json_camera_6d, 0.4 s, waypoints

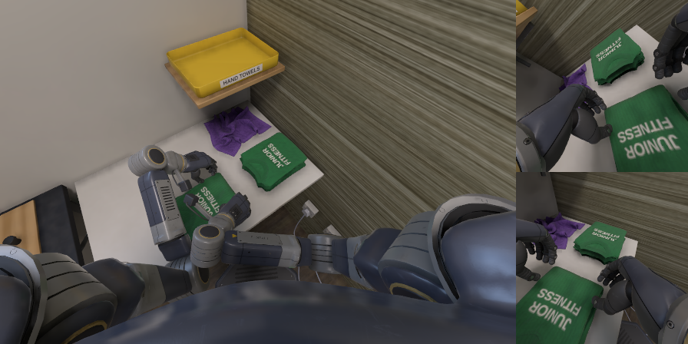R -96 109 630, -31 14 94, 75 -57 33, 30, tips 15 24 125, 21 70 125, 4 69 125, -12 70 122, -27 72 109. L -189 15 684, 0 50 87, -70 62 -36, 31, tips 15 -24 124, 21 -69 125, 4 -70 125, -13 -70 121, -28 -73 110. Base. Head -6 60. Camera 1510, 0 -50 -87
{"right": {"position": [-0.096, 0.109, 0.630], "rotation": [-0.582, -0.810, -0.073, 0.753, -0.570, 0.329], "gripper": 0.030, "thumb": [0.015, 0.024, 0.125], "index": [0.021, 0.070, 0.125], "middle": [0.004, 0.069, 0.125], "ring": [-0.012, 0.070, 0.122], "little": [-0.027, 0.072, 0.109]}, "left": {"position": [-0.189, 0.015, 0.684], "rotation": [0.717, 0.604, -0.349, -0.697, 0.621, -0.358], "gripper": 0.031, "thumb": [0.015, -0.024, 0.124], "index": [0.021, -0.069, 0.125], "middle": [0.004, -0.070, 0.125], "ring": [-0.013, -0.070, 0.121], "little": [-0.028, -0.073, 0.110]}, "base": [0.000, 0.000, 0.000], "head": [-0.106, 1.048]}

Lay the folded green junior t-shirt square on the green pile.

{"right": {"position": [-0.096, 0.110, 0.629], "rotation": [-0.584, -0.809, -0.074, 0.752, -0.573, 0.328], "gripper": 0.030, "thumb": [0.015, 0.024, 0.125], "index": [0.021, 0.070, 0.125], "middle": [0.004, 0.070, 0.125], "ring": [-0.012, 0.070, 0.122], "little": [-0.027, 0.072, 0.109]}, "left": {"position": [-0.189, 0.017, 0.683], "rotation": [0.717, 0.604, -0.348, -0.697, 0.623, -0.356], "gripper": 0.030, "thumb": [0.015, -0.024, 0.124], "index": [0.021, -0.070, 0.125], "middle": [0.004, -0.070, 0.125], "ring": [-0.013, -0.070, 0.122], "little": [-0.028, -0.073, 0.110]}, "base": [0.028, -0.008, -0.097], "head": [-0.106, 1.048]}
